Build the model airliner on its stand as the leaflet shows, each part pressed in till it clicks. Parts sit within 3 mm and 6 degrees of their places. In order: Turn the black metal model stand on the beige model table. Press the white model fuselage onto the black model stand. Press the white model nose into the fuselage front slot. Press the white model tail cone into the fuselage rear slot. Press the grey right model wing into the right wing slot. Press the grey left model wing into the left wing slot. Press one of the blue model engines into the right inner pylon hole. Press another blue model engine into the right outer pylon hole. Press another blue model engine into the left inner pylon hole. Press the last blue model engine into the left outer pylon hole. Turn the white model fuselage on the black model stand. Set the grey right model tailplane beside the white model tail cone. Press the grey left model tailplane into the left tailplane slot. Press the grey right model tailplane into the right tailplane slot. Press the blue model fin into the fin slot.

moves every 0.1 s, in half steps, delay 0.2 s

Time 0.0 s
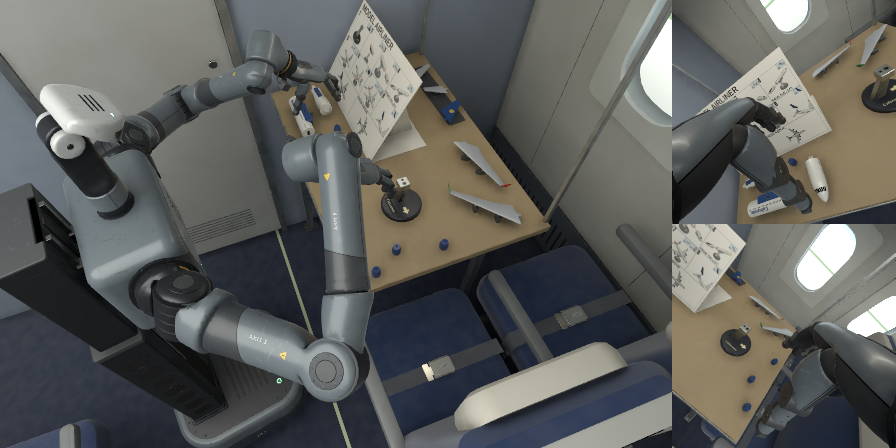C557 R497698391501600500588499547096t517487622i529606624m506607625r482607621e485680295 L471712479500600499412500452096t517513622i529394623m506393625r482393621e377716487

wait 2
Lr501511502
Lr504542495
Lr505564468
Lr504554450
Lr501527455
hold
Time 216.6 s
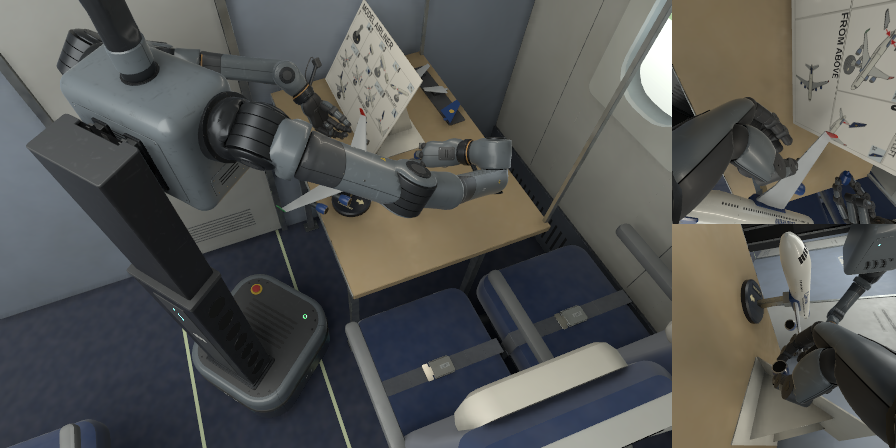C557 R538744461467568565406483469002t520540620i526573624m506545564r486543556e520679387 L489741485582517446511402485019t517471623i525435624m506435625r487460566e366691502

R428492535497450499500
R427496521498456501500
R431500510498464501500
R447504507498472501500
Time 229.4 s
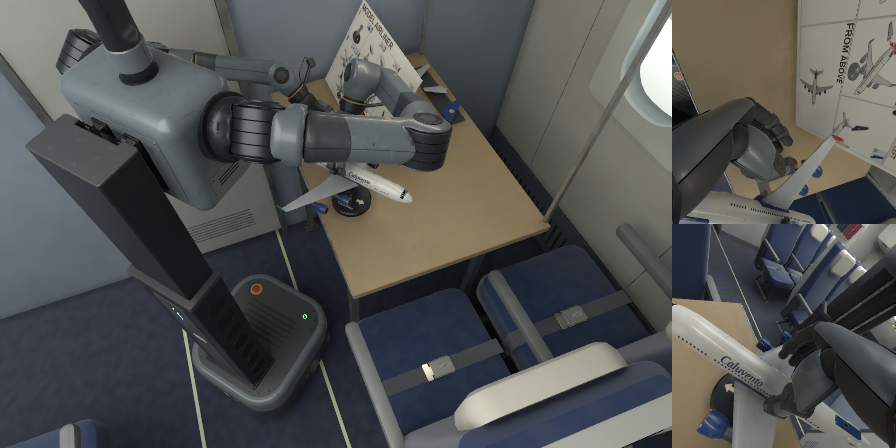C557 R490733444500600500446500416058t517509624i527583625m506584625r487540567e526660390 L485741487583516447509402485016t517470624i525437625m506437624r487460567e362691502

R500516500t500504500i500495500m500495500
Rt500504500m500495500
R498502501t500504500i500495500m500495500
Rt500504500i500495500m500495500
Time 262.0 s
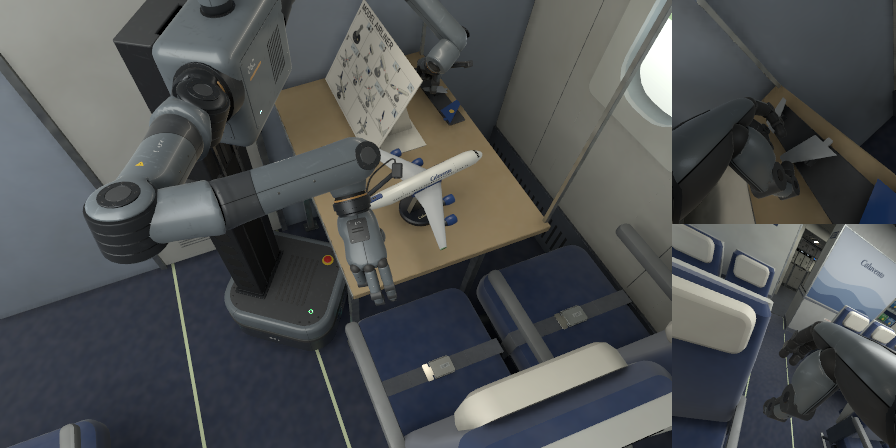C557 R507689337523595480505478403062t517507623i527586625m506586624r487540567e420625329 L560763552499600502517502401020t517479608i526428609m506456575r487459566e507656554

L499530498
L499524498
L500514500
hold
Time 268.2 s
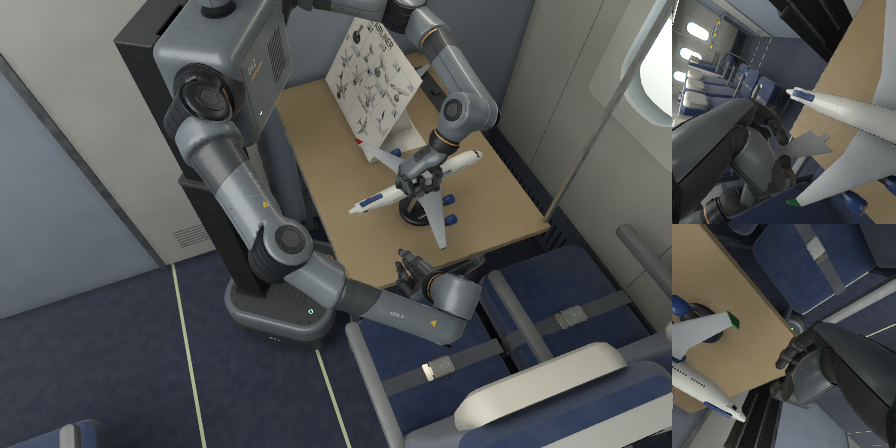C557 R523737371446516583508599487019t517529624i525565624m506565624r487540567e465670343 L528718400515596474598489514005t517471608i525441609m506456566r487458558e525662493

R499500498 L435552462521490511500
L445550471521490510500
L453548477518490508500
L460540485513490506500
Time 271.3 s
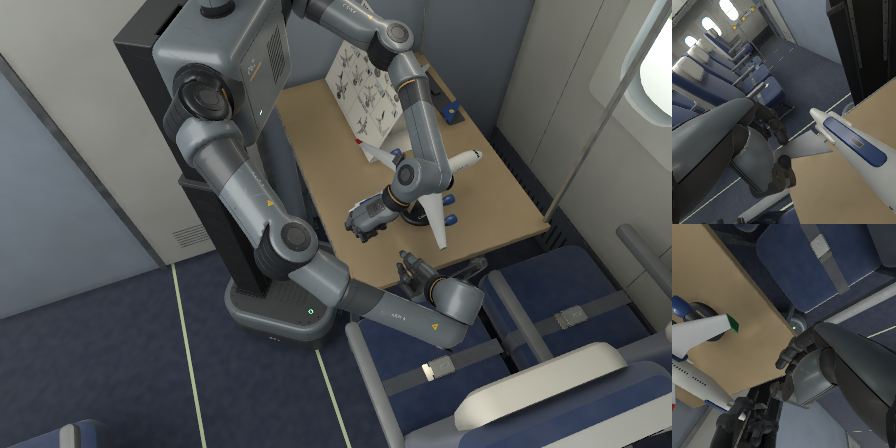C557 R523737371447515583508599487019t517529624i525565624m506565624r487540567e465670343 L502738394500600502596500529005t517471608i525441609m506456566r487458558e518672479

hold
Lt501497499i500503498m500499499
Lt500499500i500501500m500499500
Lt500501500i500499500m500501500
Lt500502500i500498500m500501501
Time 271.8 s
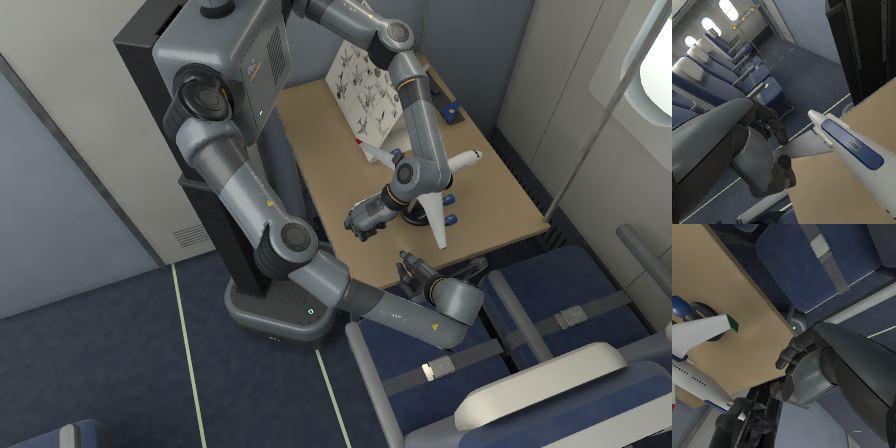C557 R523737371447515583508599487019t517529624i525565624m506565624r487540567e465670343 L502738394500600502596500529006t517471608i525441609m506456565r487458558e518672480

Lt500503500i500498500
Lt500503500i500497500
Lt500506500i501492500m500500503r500501503
Lt500508501i501489500m500500506r500501505
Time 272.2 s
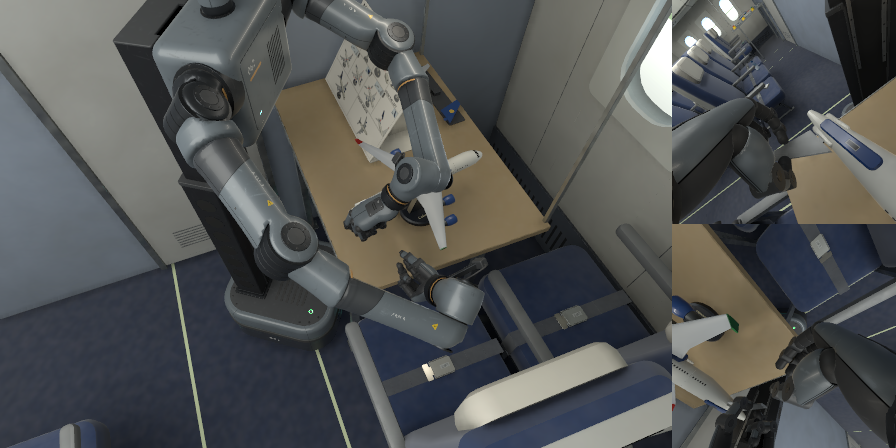C557 R523737371447515583508599487019t517529624i525565624m506565624r487540567e465670343 L502738394500600502596500529010t517474608i525438609m506457566r487458558e518672480

Lt501505500m500500506r500501506
Lm500499505r500500505
L500496500m500499503
L500482500m500500502r500500502
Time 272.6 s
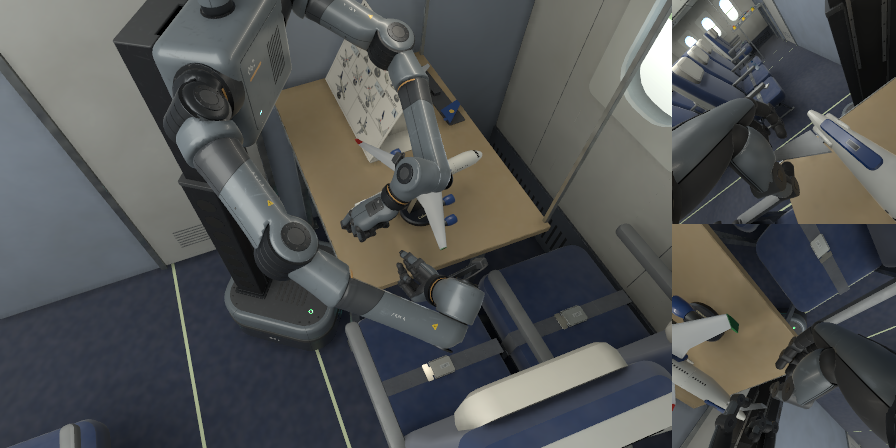C557 R523737371447515583508599487019t517529624i525565624m506565624r487540567e465670343 L502738394500600502596500529021t518480608i526428609m506456573r487460565e518672480

L500466500
L500460500m500500501
L497464499
L498480501
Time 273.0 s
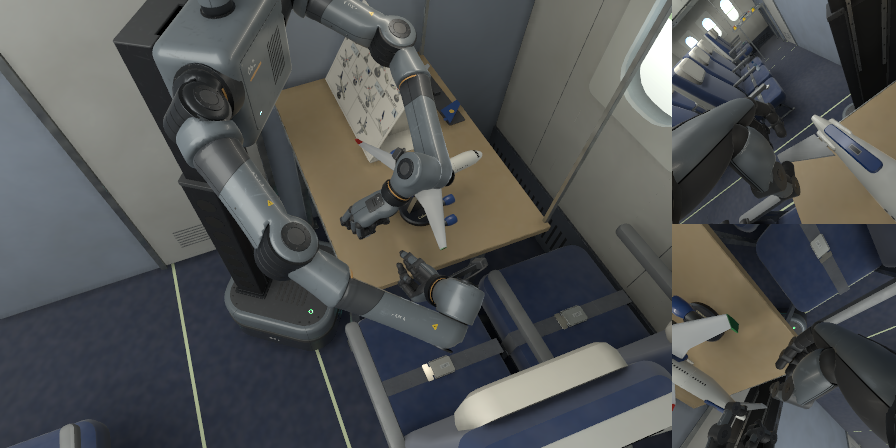C557 R523737371447515583508599487019t517529624i525565624m506565624r487540567e465670343 L502732394500600502596500529021t518480608i526428609m506456574r487460566e520670480

hold
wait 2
Lt500500501i500499502m500500501
Lt499505507i500492509m500499511
Lt499517514i502479515m500488532
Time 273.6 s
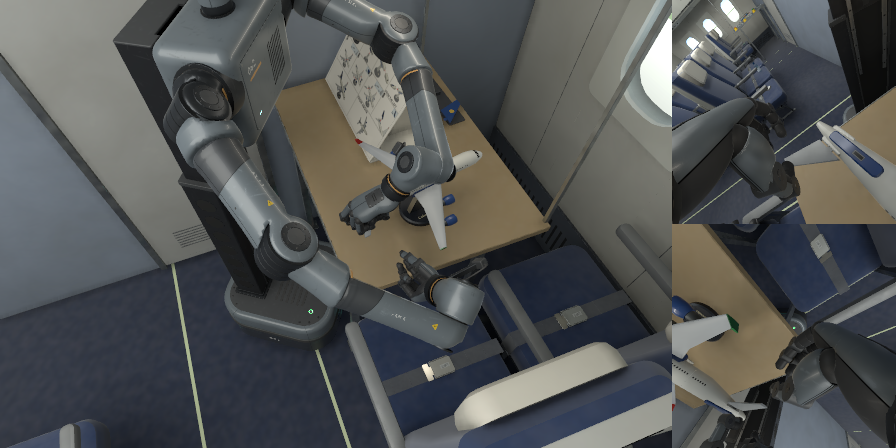C557 R523737371447515583508599487019t517529624i525565624m506565624r487540567e465670343 L501730394500600502596500529021t518480608i526427611m506456575r487460566e520668481

Lt499528513i502472512m500460546
Lt500527507i502478505m500440537
Lm500452518
Li501494499m500471503
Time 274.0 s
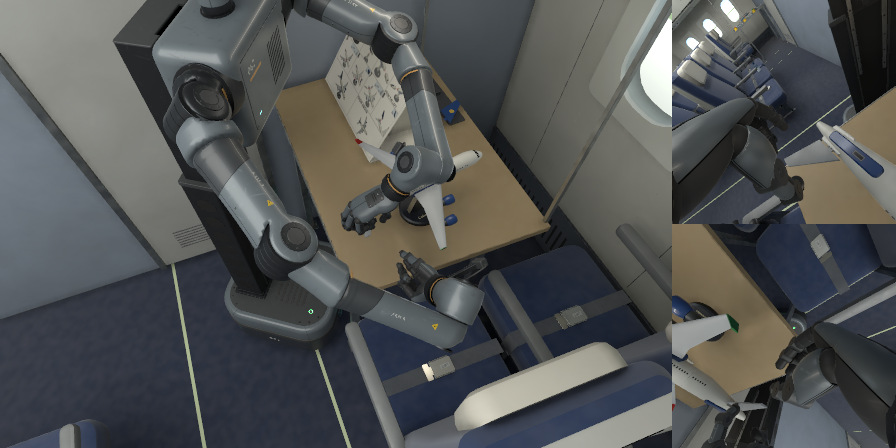C557 R523737371447515583508599487019t517529624i525565624m506565624r487540567e465670343 L501730394500600502596500529086t516508623i529398624m506412624r487460566e520668481

Lt500503500m500489500
Lt500502500
hold
hold
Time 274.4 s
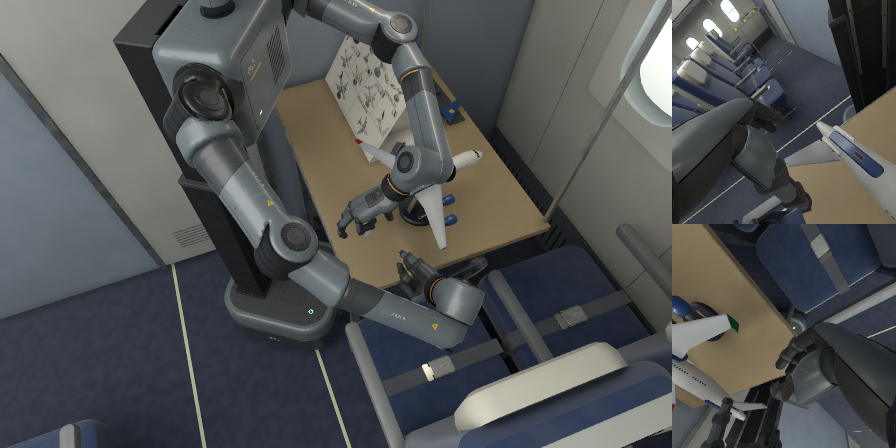C557 R523737371447515583508599487019t517529624i525565624m506565624r487540567e465670343 L501730394500600502596500529096t517513622i529394623m506393625r487460566e520668481

R484500521 L501482504496510499500t500495502i499510502m500505500
R468500541 L503466509490522497500t500490502i498515502m500511500
R455500557 L506460517486530497500t500489502i499515501m500511500
R453498564500498500500 L507464525482536498500t500488501i499510500m500511500
R459500556500498500500 L512468534478544497500i499509499m500511500
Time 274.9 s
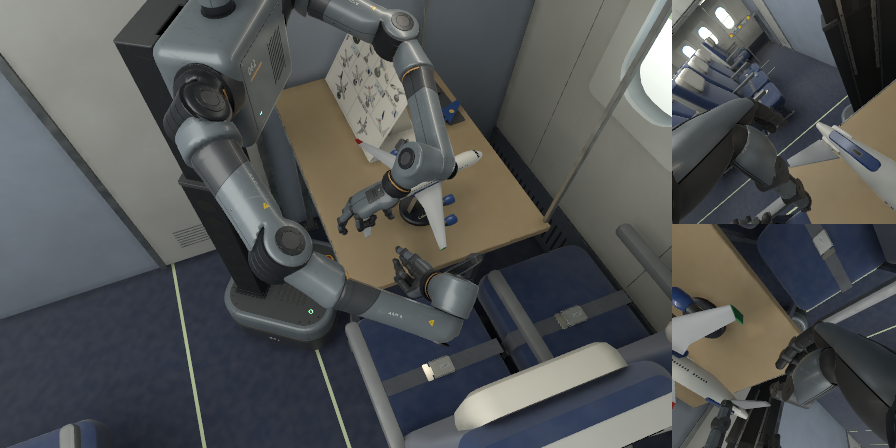C557 R517737378447515583508599487019t517529624i525565624m506565624r487540567e459669339 L502724396501600496599500516084t516506624i528408625m506402625r487460566e522666482

R474500539 L518472543476548498500i499509500m500511500
R486500520 L520480548476552498500t500496499i500504500m500511500
L520488548475552501500t500493499i500504500m500505500
R500500500 L520494548475552501500t500491500m500504500
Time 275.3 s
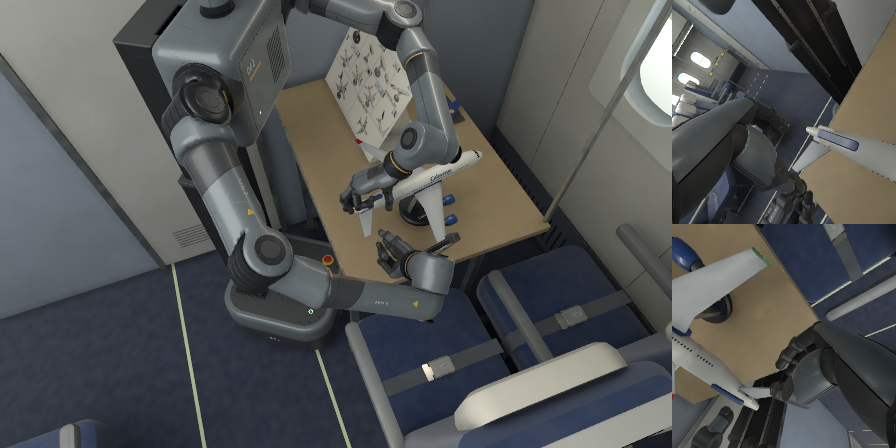C557 R510738387446516583509599487019t517529624i525565624m506565624r487540567e454668336 L505718404498597478598497481064t517497624i527418625m506415625r487460566e525664490

L520500548475552503500t500497500i500504500m500503499
L522506547474552505500t501479498i499512499m500513497r500500498
L521510546472552506500t500498500i500499500m500501500r500500501
L520514542472552506500t501486498i500504499m500505499r500500499
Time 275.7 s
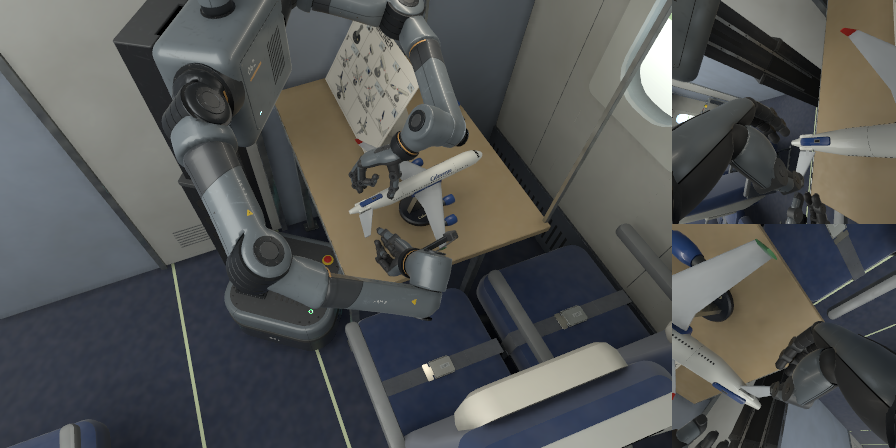C557 R510738387446515583509599487019t517529624i525565624m506565624r487540567e454668336 L509718413485591462584492446049t517487624i526422625m506422624r487460566e525665499

L518522536473550508500t500508500i501493500m500493501r500500501
L514528527473548508500
L509532518475544507500m500495501
L505530507481534507500
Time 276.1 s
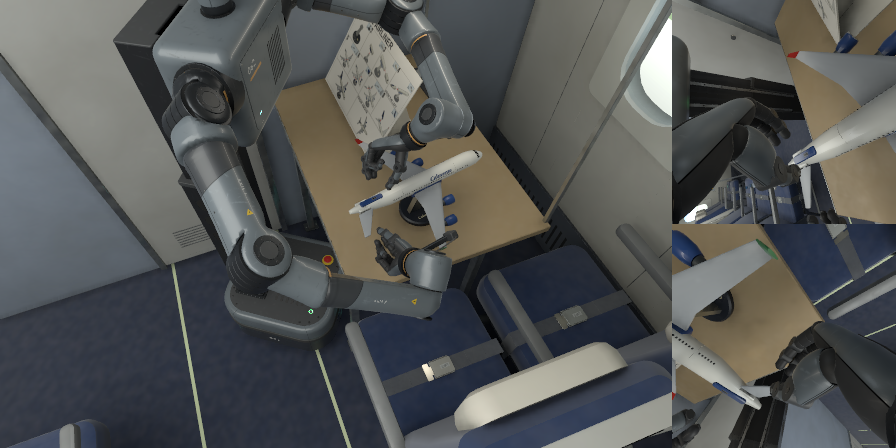C557 R510738387446515583509599487019t517529624i525565624m506565624r487540567e454668336 L512722421464580453560481422046t517484623i527421624m506421624r487460566e525667505

L501526497487522505500
L499514496492512503500
hold
L498500501
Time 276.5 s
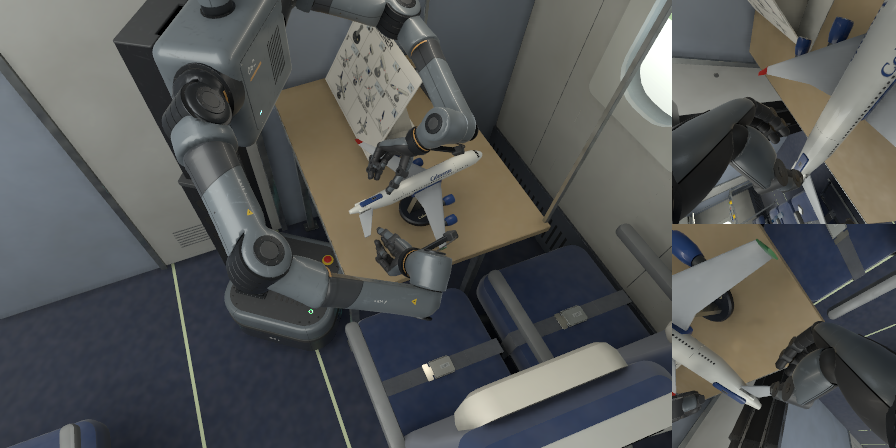C557 R511738387446515583509599487019t517529624i525565624m506565624r487540567e454668336 L512727422452573452546474415052t517487624i527419624m506419625r487460566e524670504

hold
R499500504 L499502498
R491500516502500499500 L499518492
R482500528 L497532486502500499500
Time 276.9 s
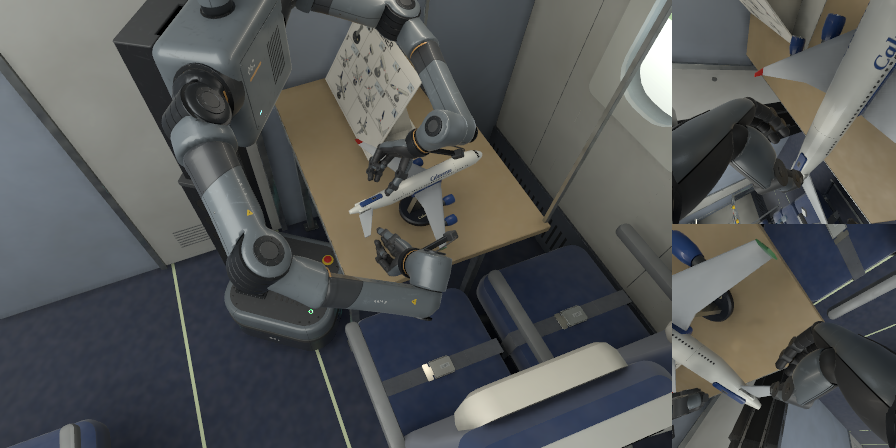C557 R510738387446515583509599487019t517529624i525565624m506565624r487540567e454668336 L512727422452573452546474415052t517487624i527419624m506419625r487460566e524670504

R479500531501500497500 L494538485
R481500528 L493534486
R486500524502498499500 L494528489
R488500519t500504500i500499501m500498501 L495522491t500496500i500503500m500503500
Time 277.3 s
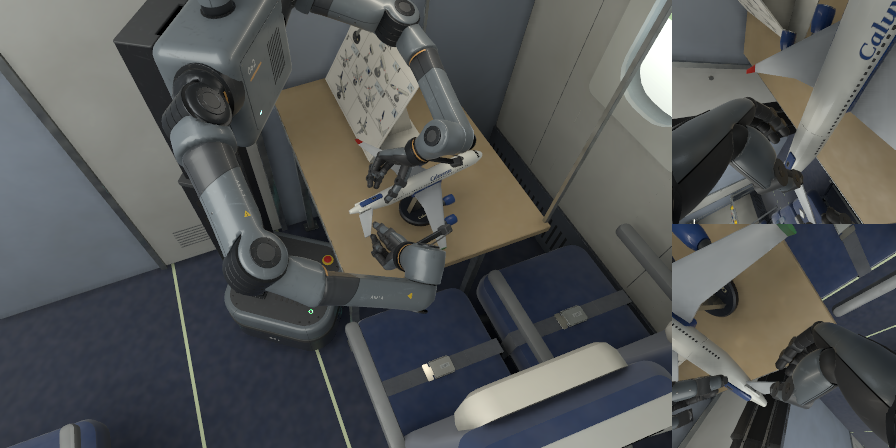C557 R507738393446515583510599488019t517529624i525565624m506565624r487540567e451668335 L511734418452574453545475415052t517487624i527419624m506419625r487460566e523673499

R490500514500500500500t500506500i500497501m500496501 L498516494t500494500i500505500m500505500
R495500508t500506500i500496500m500495500 Lm500505500
Rt500506500i499493500m500494500 L499502498t500496500i500505500m500505500
Rt500505500i499493500m500494500 Lt500496500i500504500m500505500
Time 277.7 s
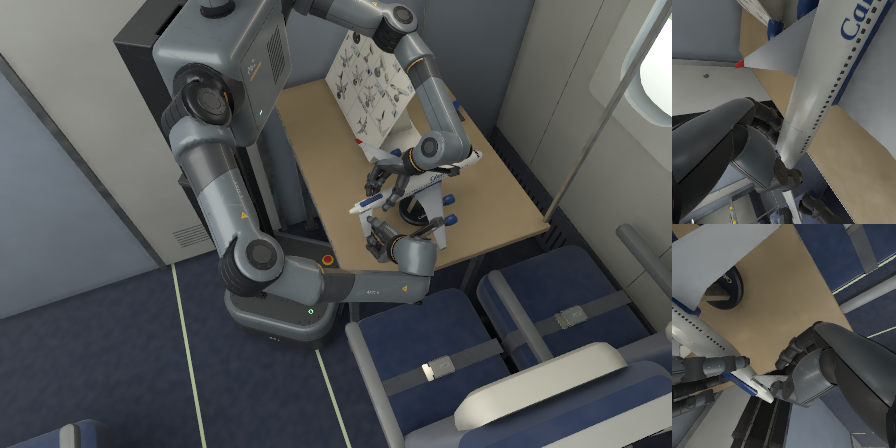C557 R505738396445515582510599489011t517534624i525562625m506562625r487540567e451669335 L511738417452574452546475415043t517483624i526423624m506423625r487460566e522674497

Rt500505500m500495500 Li500504500m500505500
Rt500505500i499493500m500494500 Lt500496500i500504500m500505500
Rt501510497i499494498m500495498r500500499 Lt500496500i500504500m500505500
R500500500t504531484i499483492m500485491r500500497 Lt500496500i500499500m500501500
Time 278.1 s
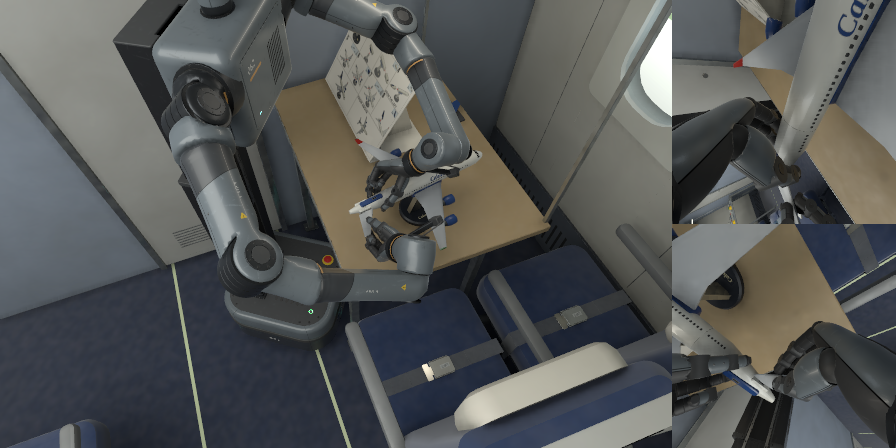C557 R505738397445515582510599489001t517538624i524556626m506556625r487540567e451669335 L511738417452574452546474415035t517479624i526427624m506429625r487460566e522674497

Rt508547467i498475485m500477484 Lt499500500i500499500
Rt507543471i498476486m500480486r500500497 Lt501479494i499510498m500511496r500500499
Rt506536478i498479489m500482489r500500497 Lt504458483i498522494m500522491r500500497
Rt508538476i498479489m500481488r500500497 Lt508446469i498530489m500529485
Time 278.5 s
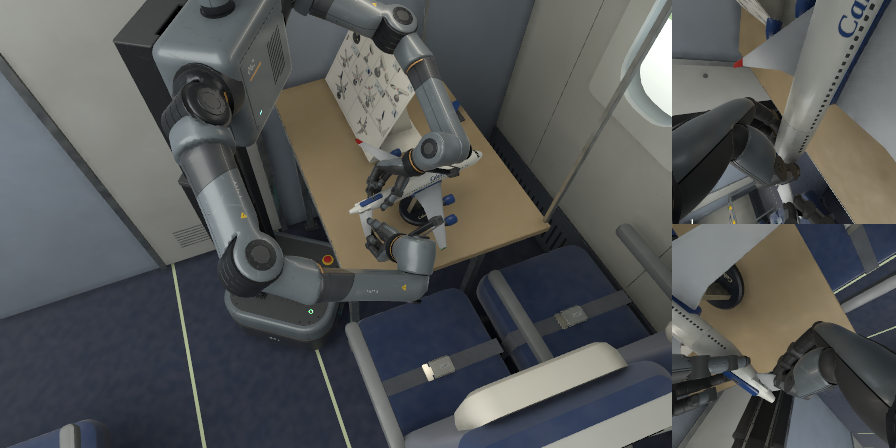C557 R505738397446515583510599489000t516542623i524554625m506554624r487540564e451669335 L511738417453574452546474415033t517478624i526427625m506429625r487460566e522674497

Rt509542471i498478488m500478485r500500497 Lt508448470m500528486r500500497
Rt510544467i498477487m500475482r500500497 Lt509447468i498530488m500530485r500500497
Rt511546464i498475485m500474481
Rr500501497 Lr500500497
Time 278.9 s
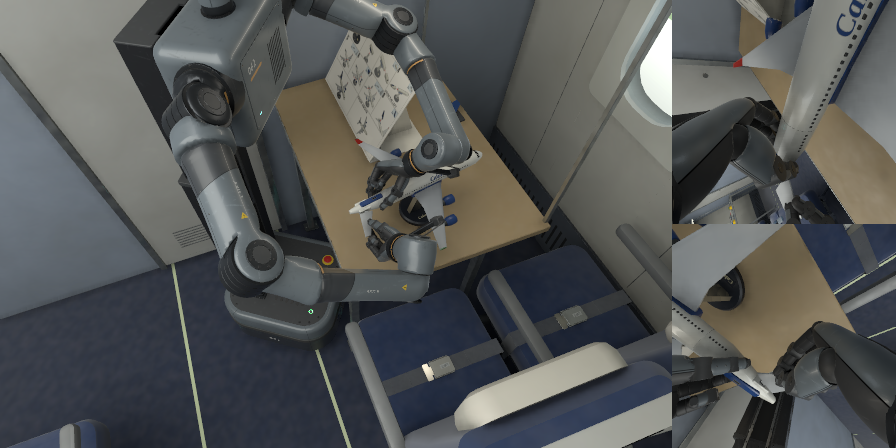C557 R505738397446515583510599489000t515544622i524551623m506555625r487540560e451669335 L511738417452574453546475415027t517474623i526430624m506431624r487459562e522674497

Rt509537476i498481490m500479487
Rt503514494i499493497m500492496r500500501 Lr500500497
Rt500499500i500501500m500501500
Rt500499500
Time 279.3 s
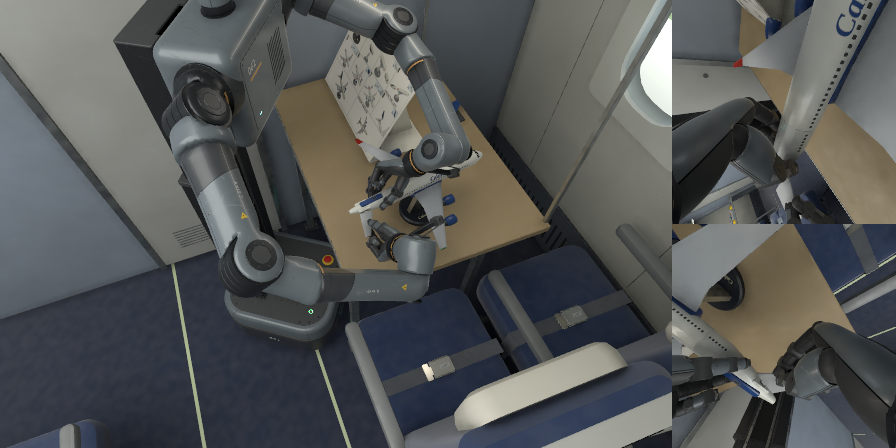C557 R505738397446515583510599489000t515543622i524552623m506555625r487541559e451669335 L511738417452574453546475415027t517474623i526430624m506431624r487459559e522674497

Rt500499499i500503500m500502499 Lr500499499
Rt500499499i500503500m500501499
Rt501494500i501508501m500505499r500500501
Rt501490501i501514501m500509499r500500504 Lr500499499
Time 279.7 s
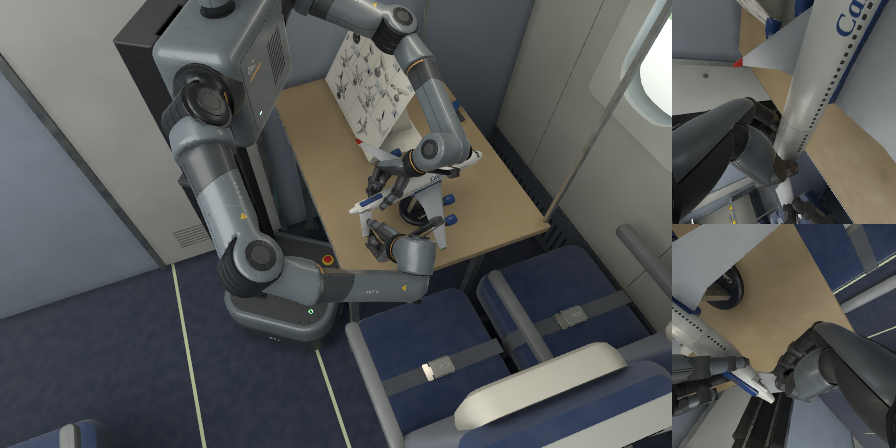C557 R505738396446515583510599489000t515540622i524554623m506558625r487541560e451669335 L511738417452574453546475415027t517474623i526430624m506431624r487459558e522674497

Rt501490502i501512501m500507500r500500505
Rt501493501i500505500m500503500r500500505
Ri500500501
Rr500500502
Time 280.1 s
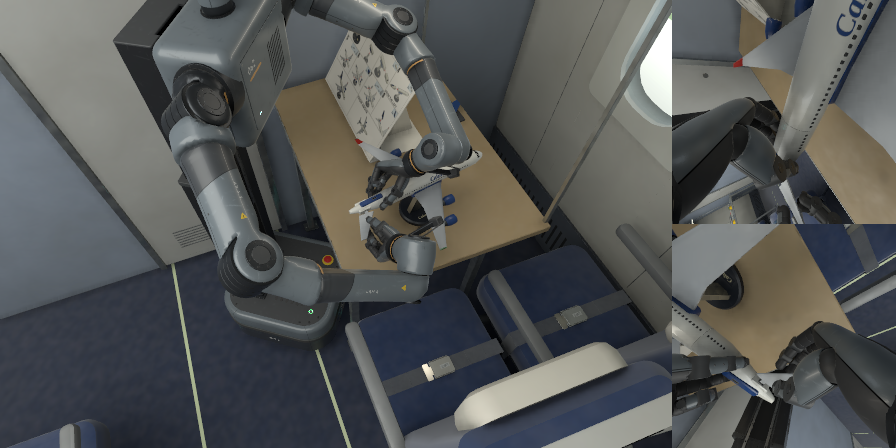C557 R505738396445515582510599489018t516530623i525566624m506565624r487540565e451669335 L511738417452574453546475415027t517474623i526430624m506431624r487458557e522674497

hold
hold
R499502503506492498500
R497504503512482498500
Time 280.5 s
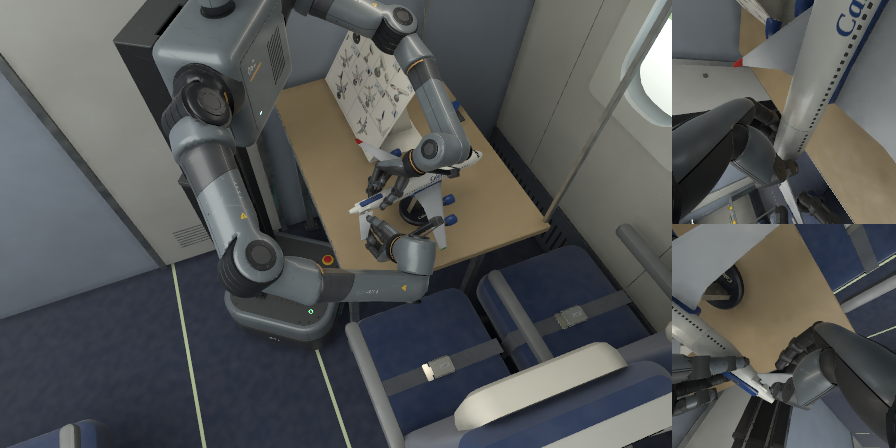C557 R505738396445515582510599489018t516530623i525564625m506565624r487540567e451669335 L511738417452574453546475415027t517474623i526430624m506431624r487458557e522674497

R498506505516478496500
R498506505516478496500
R497504503514480497500
R497502503511484496500
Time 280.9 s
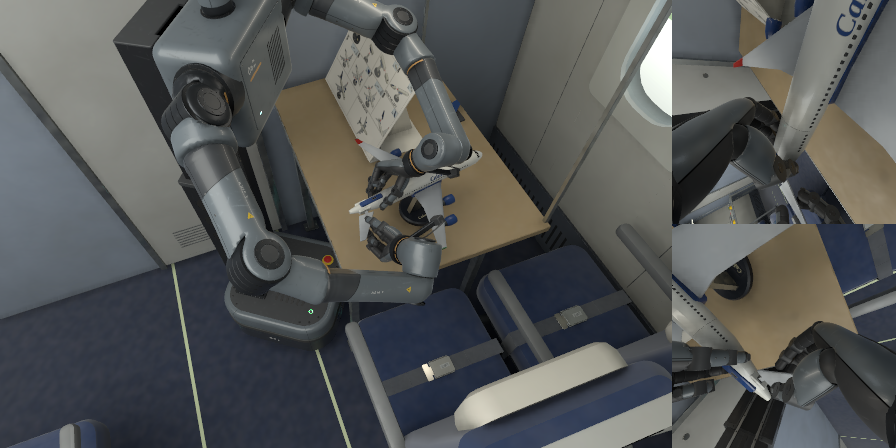C557 R504739397434508575513599501018t516530623i525564625m506565624r487540567e454672338 L511738417452574453546475415027t517474623i526430624m506431624r487458557e522674497

R499502503508490497500
R498502501502496499500
hold
hold
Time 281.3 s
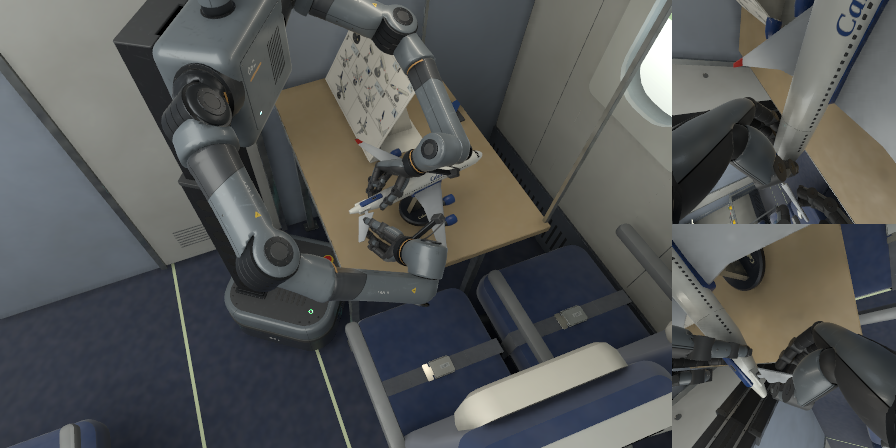C557 R503739397428505570514599507018t516530623i525564625m506565624r487540567e456674340 L511738417452574453546475415027t517474623i526430624m506431624r487458557e522674497

R501498502
Re504492499
hold
hold
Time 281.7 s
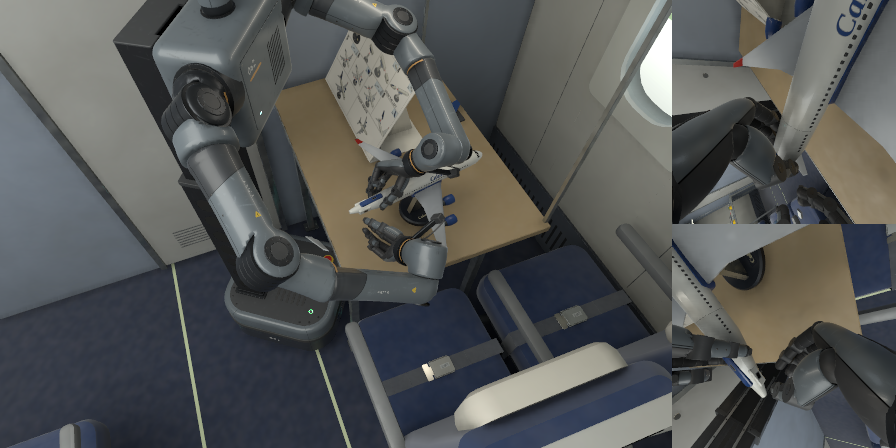C557 R503739397428505570514599507018t516530623i525564625m506565624r487540567e457674340 L511738417452574453546475415027t517474623i526430624m506431624r487458557e522674497

hold
hold
hold
hold
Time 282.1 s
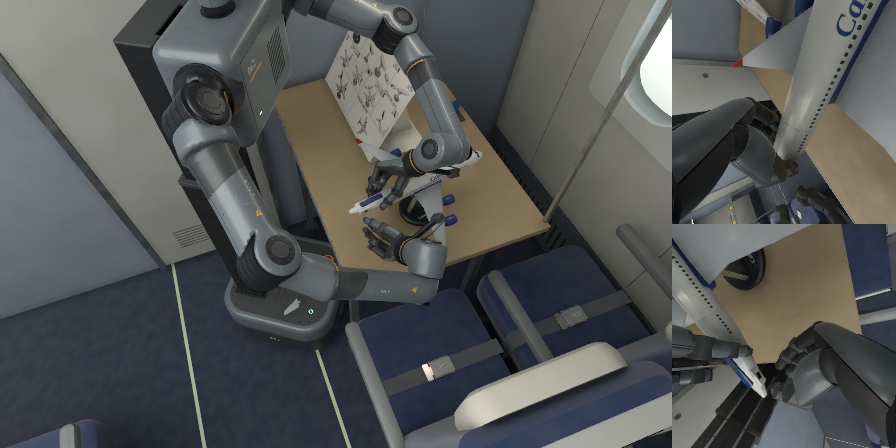C557 R503739397428505570514599507018t516530623i525564625m506565624r487540567e457673339 L511738417452574453546475415027t517474623i526430624m506431624r487458557e522674497

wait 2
Rt500496501i500505501m500497499
Rt500484503i502518503m500486488
Rt500470501i503532501m500480471
Rt500464498i503534497m500482457
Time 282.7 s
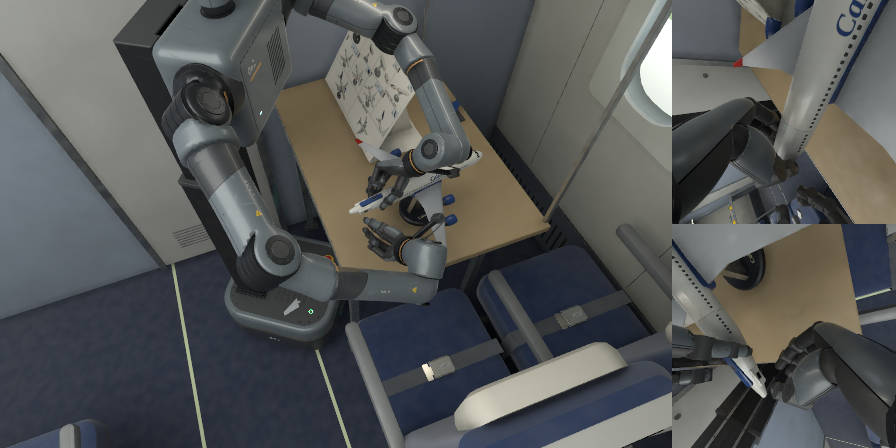C557 R503739397428505570514599507021t516528624i525567626m506563624r487540567e457673339 L511738417452574453546475415027t517474623i526430624m506431624r487458557e522674497

Rt500471496i502524496m500494466
Rm500499480
hold
Rm500500497
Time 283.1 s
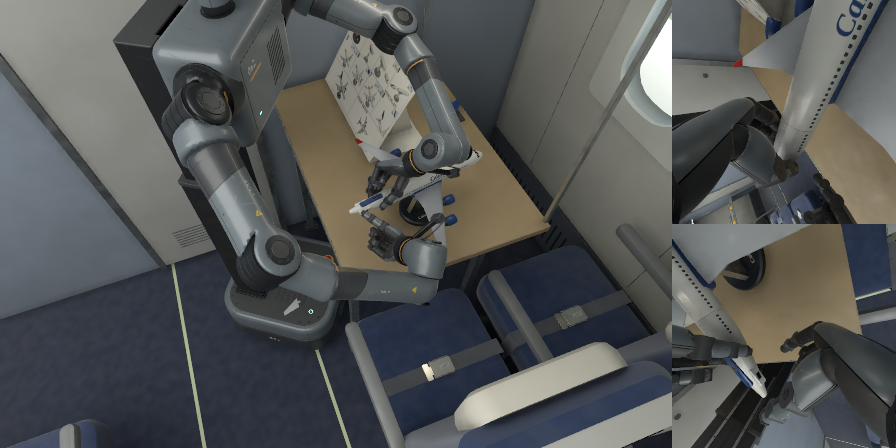C557 R503739397428505570514599507069t516489622i529605624m506544578r487540567e457673339 L511738417452574453546475415027t517474623i526430624m506431624r487458557e522674497

Rt501502501i500498501m500500498 Lt507455478i498525492m500524490r500499500
Rt500507502i499493501 Lt502481495i499510498m500510497r500499500
Rt500509502i499490502 Lt500501500i500499500m500500501r500501500
Rt500513503i499488503m500500499r500500499 Lt500501500i500499500m500499500r500501500
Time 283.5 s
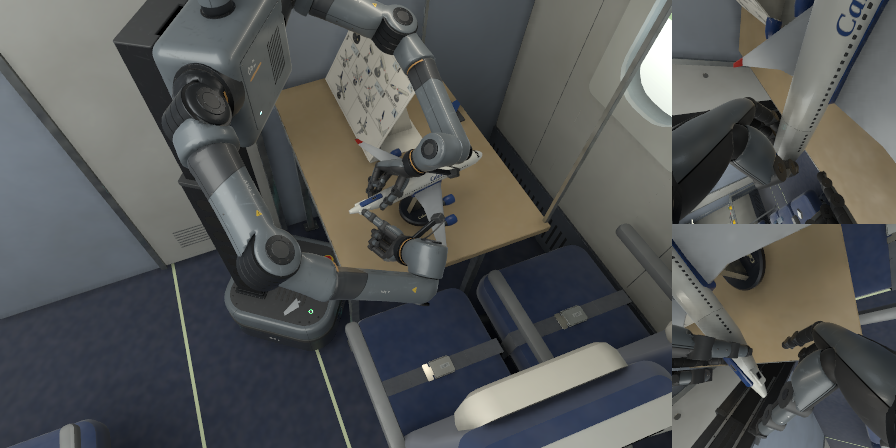C557 R503739397428505570514599507068t517489622i529603625m506544575r487540567e457673339 L511738417452574453546475415028t517475623i526429625m506430624r486457557e522674497

Rt500502500i500503499m500499500r500500501 Lt500501500i500498500m500498500
Rt500503500i500504498m500500501r500500501 Lt500501499i500498499m500498499
Rt500500499i500505498m500500501r500500501 Lt500504499i500495499m500495499r500500501
Ri500503498 Lt500512499i501490500m500490500r500501505
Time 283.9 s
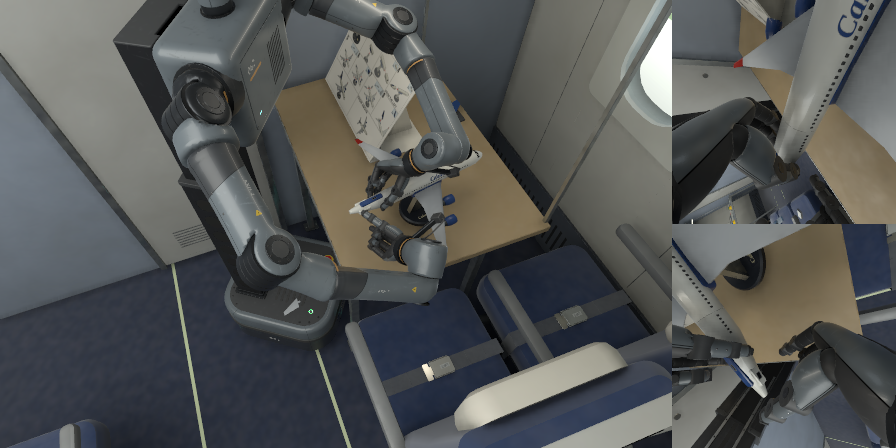C557 R503739397428505570514599507054t517498624i528594627m506543575r487540567e457673339 L511738417452574452546475415034t517478623i526427624m506428624r487458557e522674497

Ri500504498 Lt500510500
Ri500504498 Lt500506501i500495501m500496501r500501505
Rt500507501i500501500m500500499r500500499 Lt500501501i500501500r500501505
Rt501531499i498477501m500500497r500500497 Lm500501500r500501505
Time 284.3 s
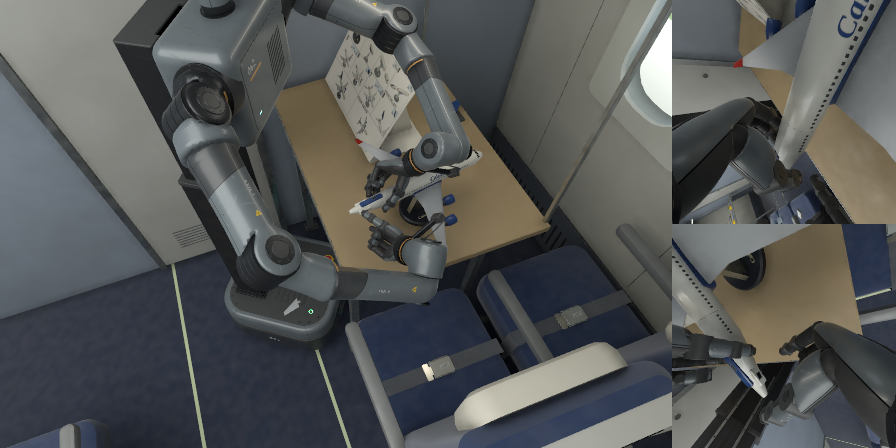C557 R503739397428505570514599507053t517499624i528593627m506544575r487540567e457673339 L511738417453574452546474415053t517488623i527418625m506419625r487459562e522674497

Rt500499500i500505498m500500499r500500499 Lt500499500
Ri501508497r500500501 Lt500499500i500501500
R501500497t500485499i502514497 L501498502
R512500487t500498497i500498497m500500501r500500501 L503486508
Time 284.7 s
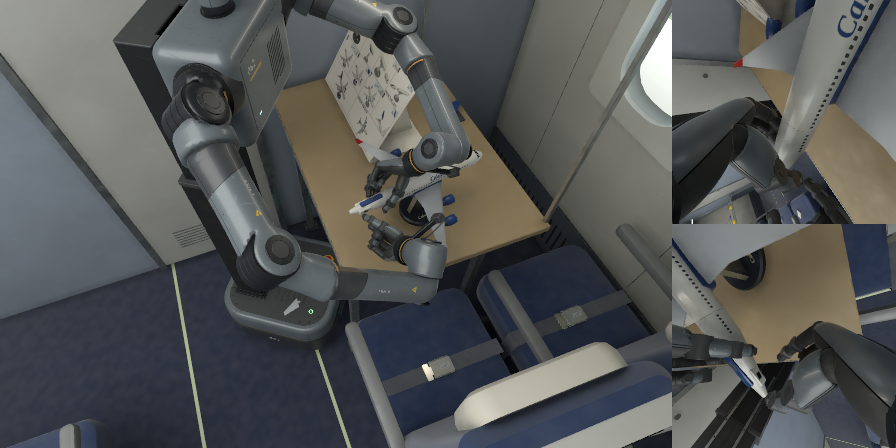C557 R503739397428505570514599507049t517503624i528593626m506544574r487540566e457673339 L511738417453574452546474415050t517487624i527420624m506420625r487460566e522674497

R525500474t500508491i499490493 L505470513
R521500465493508509500t500512486i499489490 L509458518
R507500461483518517500t500511486i499489485 L511454519
R487502458475526524500t500510498i499491499m500500499r500500499 L510452511499502496500
